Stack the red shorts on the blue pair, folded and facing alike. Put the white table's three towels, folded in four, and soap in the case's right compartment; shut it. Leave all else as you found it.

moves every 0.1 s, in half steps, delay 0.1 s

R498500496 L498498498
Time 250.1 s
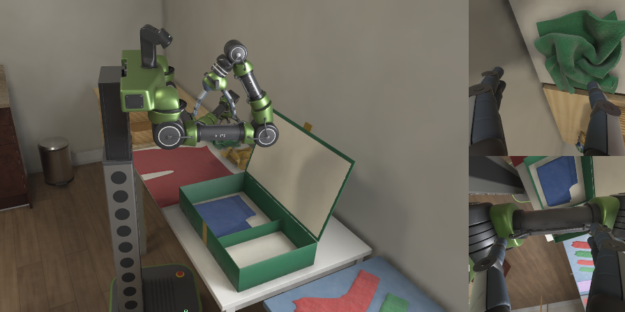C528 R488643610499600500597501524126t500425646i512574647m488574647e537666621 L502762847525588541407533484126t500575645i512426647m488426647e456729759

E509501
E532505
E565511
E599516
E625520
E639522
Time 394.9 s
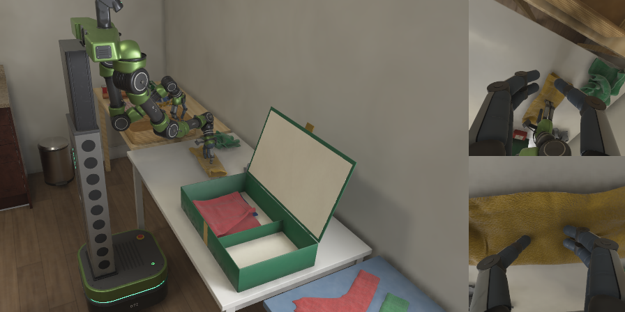C528 R475788783500600500460500592049t500466645i512533647m488533647e422716727 L427741824500600500568500574023t500520646i512481647m488481647e349732783

R499504497t500505500i500495500m500495500
Rt500505500i500495500m500495500
Rt500505500i500494500m500495500
Rt500505500m500495500
Rt500505500i500494500m500495500
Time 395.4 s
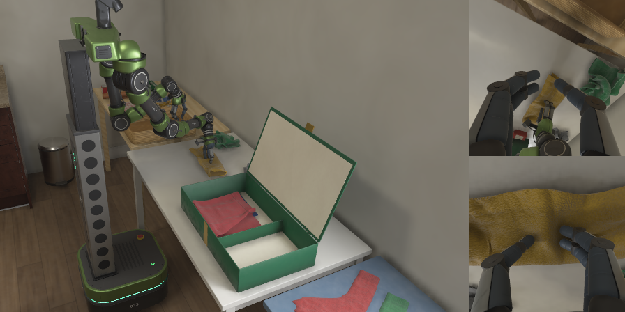C528 R475788783500600500460500592038t500472646i512528647m488527647e422716728 L427741824500600500568500574023t500520646i512481647m488481647e349732783

Rt500505500i500495500m500495500
R499504497t500505500i500495500m500495500
Rt500505500i500494500m500495500
Rt500505500m500495500
Rt500505500i500495500m500495500
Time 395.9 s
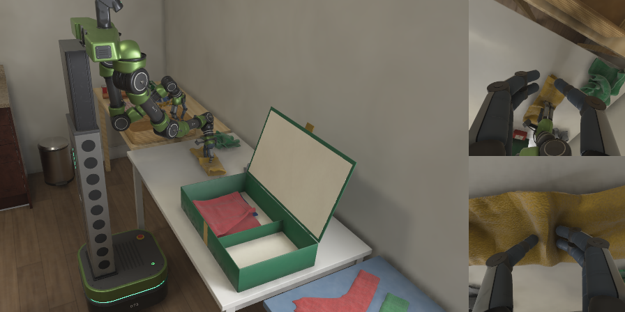C528 R475788783500600500460500592028t500478646i512523647m488522647e422716728 L427741824500600500568500574023t500520646i512481647m488481647e349732783

Rt500505500i500495500m500495500
Rt500506500i500495500m500495500
Rt500506500i500495500m500495500
Rt500506500i500494500m500495500
Rt500506500i500494500m500494500
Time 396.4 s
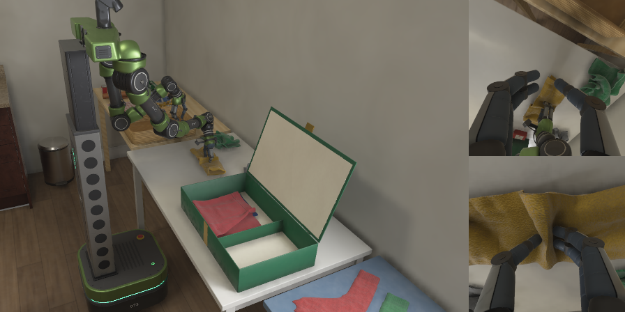C528 R475788783500600500460500592015t500484646i512517647m488517647e422716728 L427741824500600500568500574023t500520646i512481647m488481647e349732783

Rt500502499i500494499m500494499
Ri500493499m500493499
Ri500493499m500493499
R498504495i500493499m500498499
Rt500508497i500494498m500495498
Rt500519492i500486494m500486494
Rt500529484i500478488m500478489
Rt500530482i500477487m500476488
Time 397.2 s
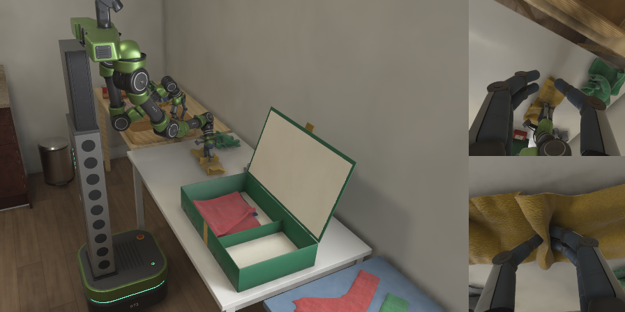C528 R475788783500600500460500592009t500486646i512512647m488512647e422716728 L427741824500600500568500574023t500520646i512481647m488481647e349732783

Ri500478488m500477489
Rt500528483
R499504497
hold
hold
R499504497
hold
hold
Rt500528484
hold
hold
R499506497
R499504497
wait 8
R498490495504496502500
R499476493508494502500
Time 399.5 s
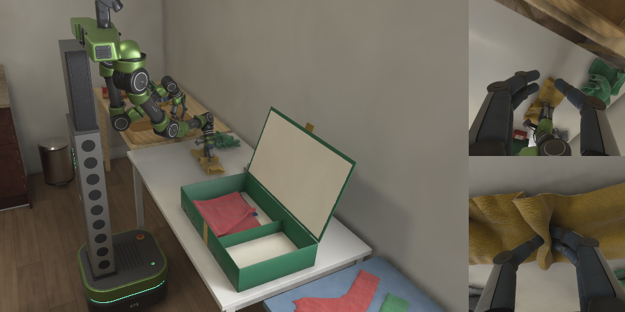C528 R475789783500600500460500592005t500488645i512511646m488511646e423716728 L427741824500600500568500574023t500520646i512481647m488481647e349732783

R500464491512490503500
R502456492514490504500
R502452490513488506500
R502450490513488506500
R502450490512486503500
